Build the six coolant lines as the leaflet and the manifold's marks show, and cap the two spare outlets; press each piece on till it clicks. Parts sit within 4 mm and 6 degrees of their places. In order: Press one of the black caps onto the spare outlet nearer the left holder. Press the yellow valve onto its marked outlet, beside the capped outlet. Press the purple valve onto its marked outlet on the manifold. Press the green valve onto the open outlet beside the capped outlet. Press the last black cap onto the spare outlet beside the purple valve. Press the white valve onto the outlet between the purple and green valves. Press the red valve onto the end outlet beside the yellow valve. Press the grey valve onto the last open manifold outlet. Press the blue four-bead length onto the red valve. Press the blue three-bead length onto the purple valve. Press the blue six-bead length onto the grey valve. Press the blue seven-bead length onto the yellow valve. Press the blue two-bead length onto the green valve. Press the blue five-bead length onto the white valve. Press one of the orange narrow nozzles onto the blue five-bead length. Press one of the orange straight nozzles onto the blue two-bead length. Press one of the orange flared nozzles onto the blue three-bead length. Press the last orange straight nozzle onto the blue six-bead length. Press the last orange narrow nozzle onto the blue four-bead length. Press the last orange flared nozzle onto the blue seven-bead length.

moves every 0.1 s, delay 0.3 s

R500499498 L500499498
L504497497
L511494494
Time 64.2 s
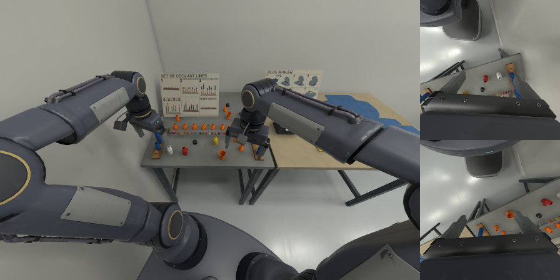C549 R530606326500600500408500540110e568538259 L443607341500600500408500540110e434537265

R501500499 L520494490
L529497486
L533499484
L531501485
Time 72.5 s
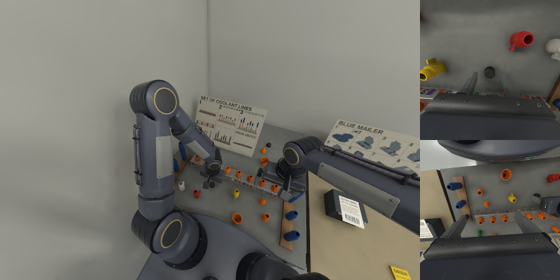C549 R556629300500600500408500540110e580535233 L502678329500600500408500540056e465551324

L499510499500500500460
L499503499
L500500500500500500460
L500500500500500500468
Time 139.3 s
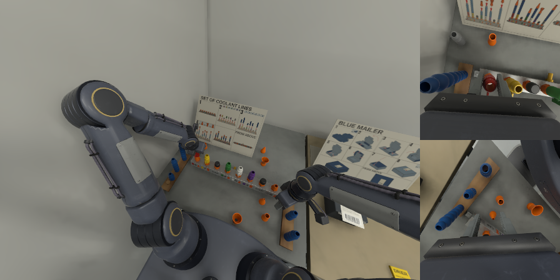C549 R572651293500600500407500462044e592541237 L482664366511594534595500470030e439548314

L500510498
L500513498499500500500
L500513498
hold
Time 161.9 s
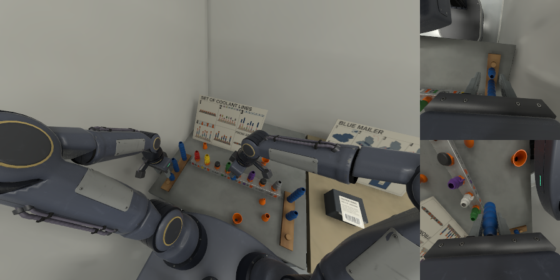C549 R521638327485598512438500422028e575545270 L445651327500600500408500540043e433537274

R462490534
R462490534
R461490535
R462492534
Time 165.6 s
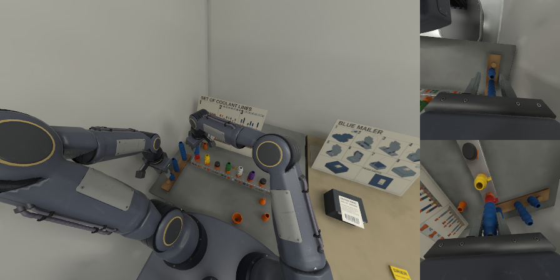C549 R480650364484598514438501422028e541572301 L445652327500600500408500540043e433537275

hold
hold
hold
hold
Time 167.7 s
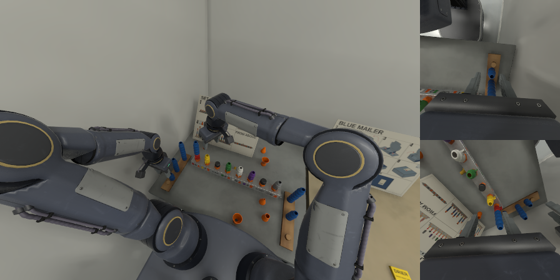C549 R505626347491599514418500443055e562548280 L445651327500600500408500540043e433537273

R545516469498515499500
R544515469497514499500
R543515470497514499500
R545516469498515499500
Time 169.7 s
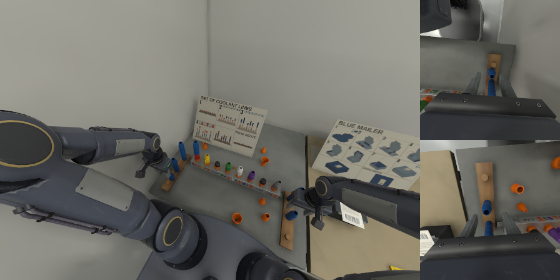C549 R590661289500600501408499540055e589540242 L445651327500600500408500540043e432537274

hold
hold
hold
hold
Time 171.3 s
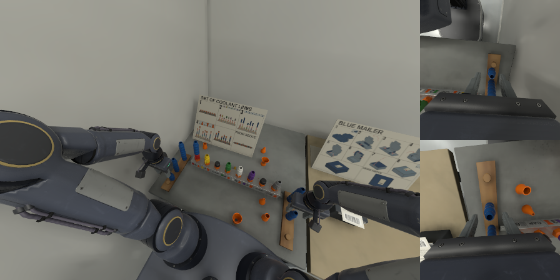C549 R591669289500600500408500540055e591542250 L445651327500600500408500540043e433537274

R500514499501500500460
R500507498500500500460
R500502499
R499500499500500499460
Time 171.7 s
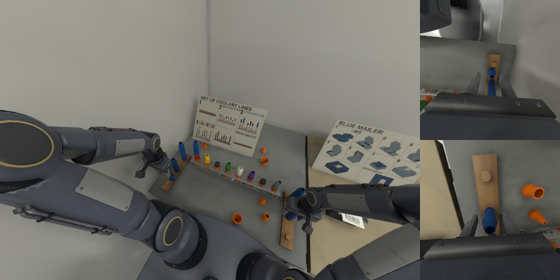C549 R591679289499600500408499540055e593547260 L445651327500600500408500540043e433537274

R499500499500500499471
hold
R500500499
hold
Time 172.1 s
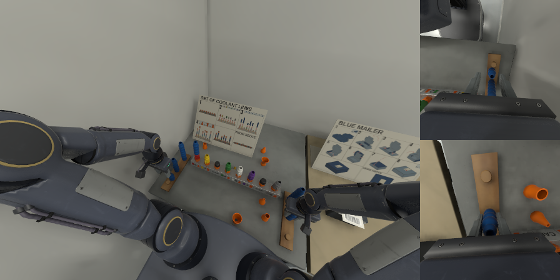C549 R591679289500600500408500540029e592547261 L445651327500600500408500540043e433537274

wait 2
R500489499
R499476500
R497462502
R494454505
R491452510
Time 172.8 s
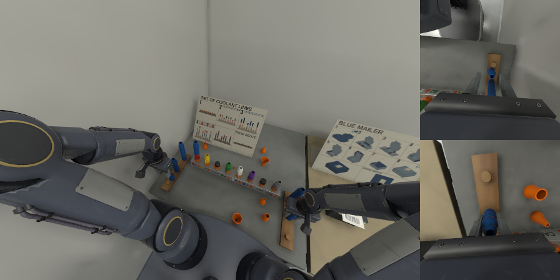C549 R591676289500600500408500540029e591545256 L445651327500600500408500540043e432537274

R487453515500500501500
R481458520
R476463525
R472471530500500500500
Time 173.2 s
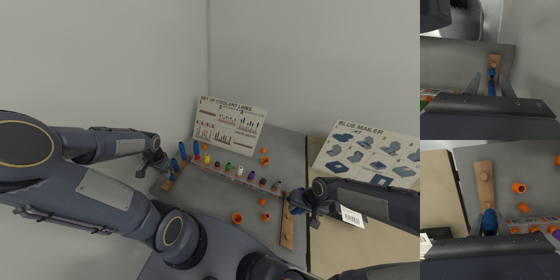C549 R588657292500600500408500540029e586538240 L445651327500600500408500540043e433537274

R470478533
R467485536e497503527
R466490537
R466493537
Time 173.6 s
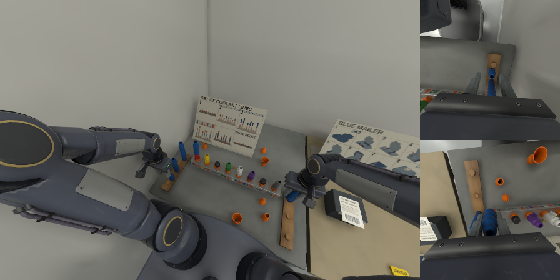C549 R578643304500600500408500540029e583538242 L445651327500600500408500540043e433537274

R466494536
R469495533
R473497528
R481500519
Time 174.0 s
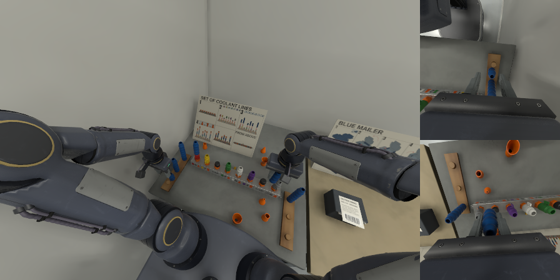C549 R563639320500600500408500540029e580540257 L445652327500600500408500540043e433537274

R488502512
R495501506
R499500501
hold
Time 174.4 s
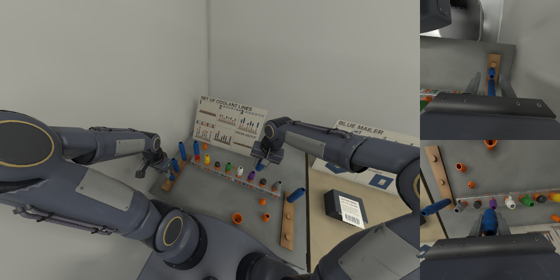C549 R553638331500600500408500540029e576543266 L445652327500600500408500540043e433537274

hold
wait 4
R501499498
hold
hold
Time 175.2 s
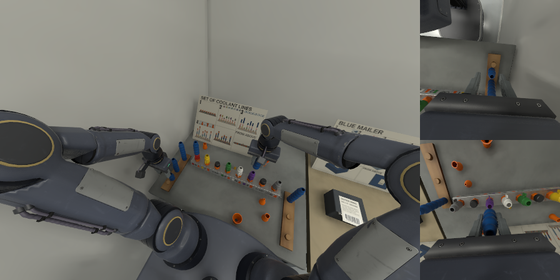C549 R552639332500600500408500540029e576543267 L445652327500600500408500540043e433537274

hold
R500512499
R500523498
R500528498
R500528498
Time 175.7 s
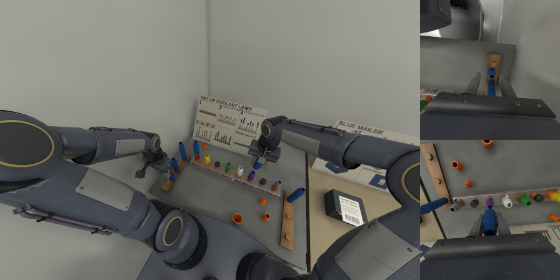C549 R552639332500600500408500540029e576543267 L445652327500600500408500540043e433537274

R500522498
R500516499
R500512499
R501511499
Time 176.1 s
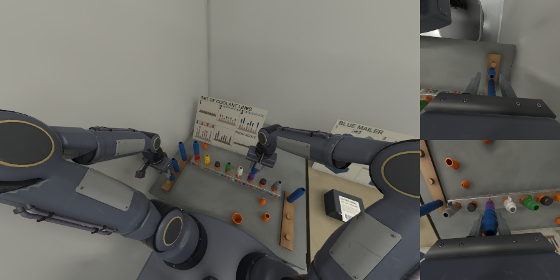C549 R552651331500600500408500540029e575546273 L445652327500600500408500540043e433537274

R501510498
R501513498
R501513498
R501513498
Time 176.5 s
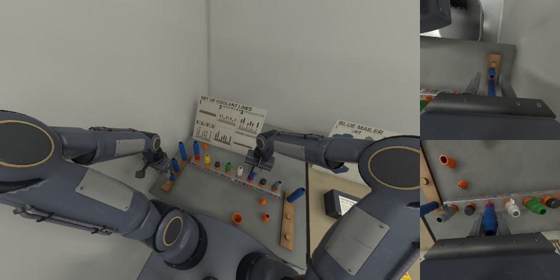C549 R552655332500600501408500540029e575548275 L445652327500600500408500540043e433537274

hold
hold
R501509498
R501506498500500500516
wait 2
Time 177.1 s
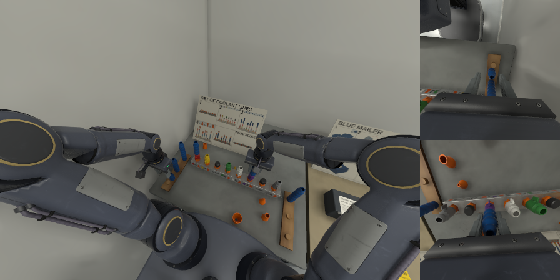C549 R552655332500600501408500540029e575548275 L445652327500600500408500540043e433537275

hold
hold
R499498499
hold
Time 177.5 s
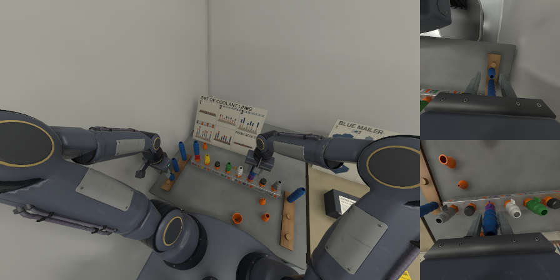C549 R552657332500600500408500540045e575548275 L445651327500600500408500540043e433537274

hold
hold
R501487499
R501473498
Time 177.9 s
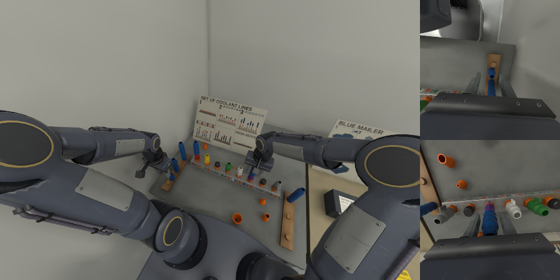C549 R552657332500600500408500540045e575548275 L445651327500600500408500540043e433537274

R501459498
R504450497500500500511
R516451492
R529460485
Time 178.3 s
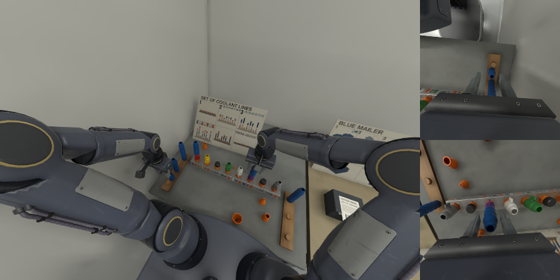C549 R552647331500600501408500540045e575545270 L445651327500600500408500540043e433537274

R540481479
R547499475
R550512474
R549518475
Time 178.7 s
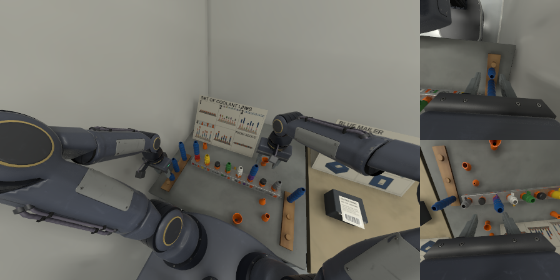C549 R563630326500600501408499540056e580540256 L445652327500600500408500540043e433537274

R547521476
R545521476
R540520479
R533517483
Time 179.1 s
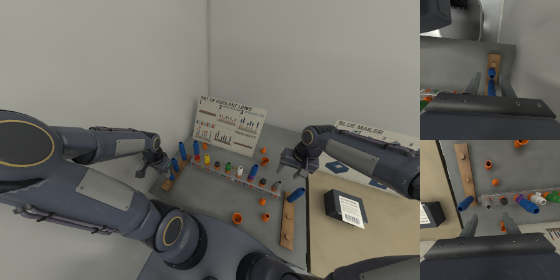C549 R584637316499600500408499540056e586540248 L445651327500600500408500540043e433537274

R522513488
R513510492
R505506496
R501501498
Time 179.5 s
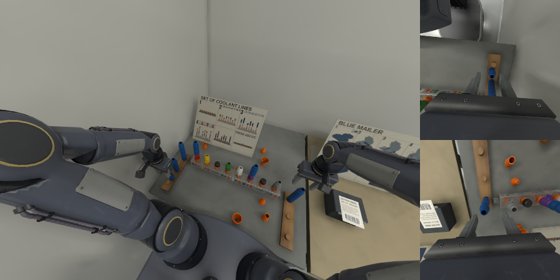C549 R598645309499600500408499540056e589541246 L445651327500600500408500540043e432537274

hold
hold
hold
hold
hold
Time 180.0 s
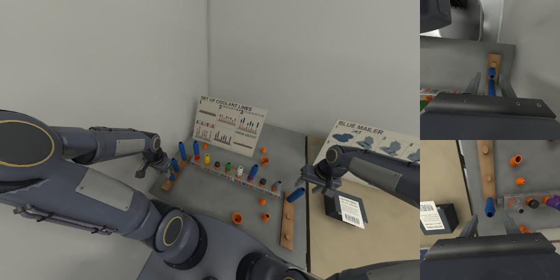C549 R600647308500600500408500540056e590541246 L445651327500600500408500540043e433537274

R499499500
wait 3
R499508499
R499518499
R500527498
R500530498
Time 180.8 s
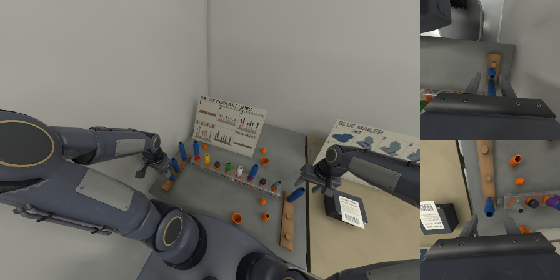C549 R599647309500600501408500540056e590541247 L445651327500600500408500540043e433537274

R500529498
R500523499500500500460
R500514499500500500460
R500507499500500500460
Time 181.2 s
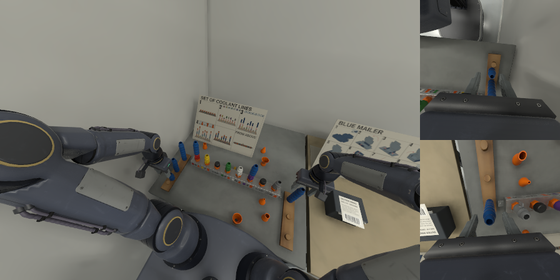C549 R599659308500600500408500540056e592545254 L445651327500600500408500540043e433537274

R500502499
R500500499500500499460
R499500499500500499470
R499500499500500500500
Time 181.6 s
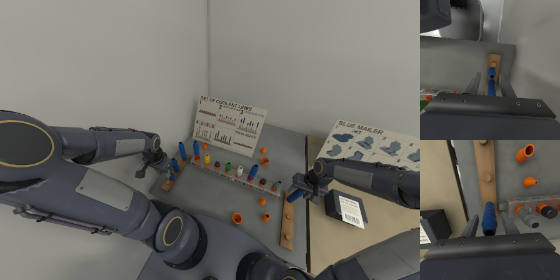C549 R599664308500600500408500540037e593546257 L445651327500600500408500540043e433537274

hold
hold
R499490499
R499478499
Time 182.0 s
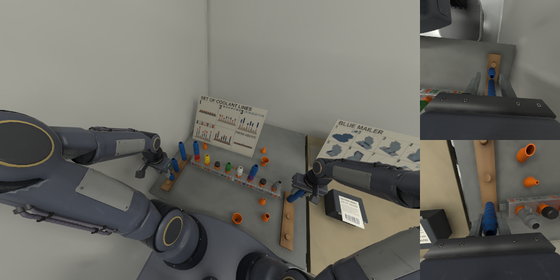C549 R599664308500600500408500540029e593546257 L445652327500600500408500540043e433537274

R499464500
R498456500
R496452502
R494453503
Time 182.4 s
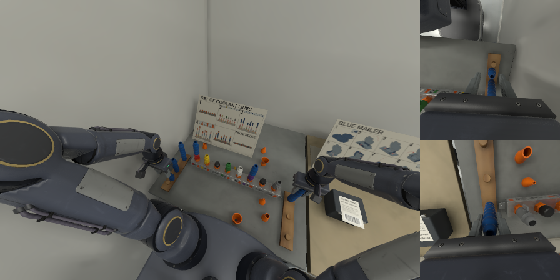C549 R599658308500600500408500540029e591543252 L445651327500600500408500540043e432537274

R491453505
R486455507
R480462511
R473468515
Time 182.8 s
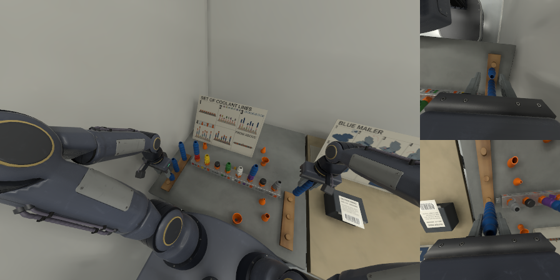C549 R597638310500600500408500540029e587539242 L445652327500600500408500540043e433537274

R470479516
R472489515
R480499510
R489506505
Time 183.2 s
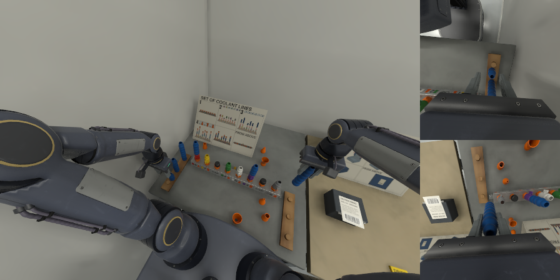C549 R588623315500600500408500540029e584538242 L445651327500600500408500540043e433537274

R495506501
hold
hold
R500499499
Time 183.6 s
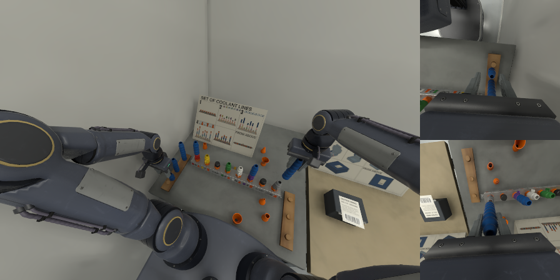C549 R580623319500600500408500540029e584538246 L445652327500600500408500540043e433537274

hold
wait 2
R500511499
R500523499
R500529499
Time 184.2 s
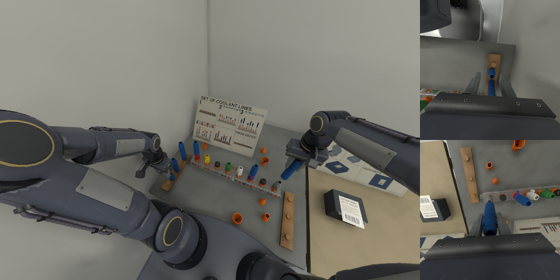C549 R580623319500600500408500540029e584538246 L445652327500600500408500540043e433537274

R500526499
R500522498
R500516498
R500512499
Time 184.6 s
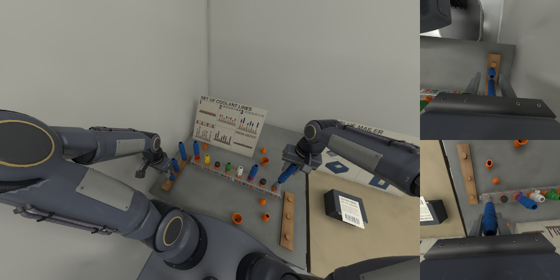C549 R580635320500600500408500540029e584540250 L445652327500600500408500540043e433537274

R500510500
R500509499e505504504
R500512499e505504504
R501513499
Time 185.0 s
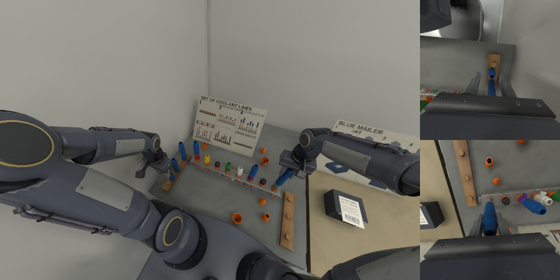C549 R580640320500600500408500540029e585541253 L445652327500600500408500540043e433537274

hold
hold
R500509499
R500506499500500500516
R500505499
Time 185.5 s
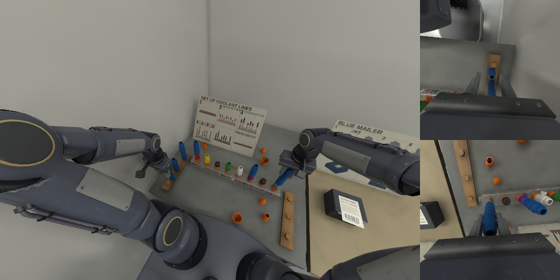C549 R581640320500600500408500540029e586541253 L445652327500600500408500540043e433537275

hold
hold
hold
hold
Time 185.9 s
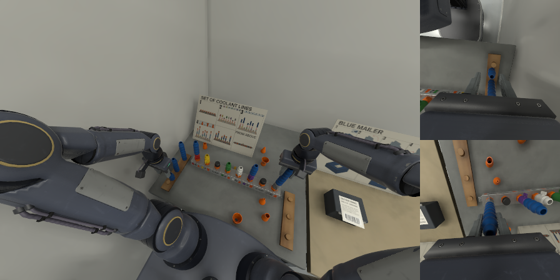C549 R580640320500600500408500540040e586541253 L445651327500600500408500540043e433537274

hold
hold
R499488498 L502493506500500500514
R499475498 L506487515
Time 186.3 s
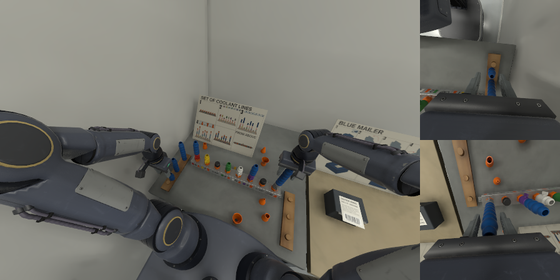C549 R580641320500600500408500540045e586541253 L445651327500600500408500540043e433537274

R499461496 L510485528
R498455492 L514486539
R495462481 L516488545
R491479470 L516489545
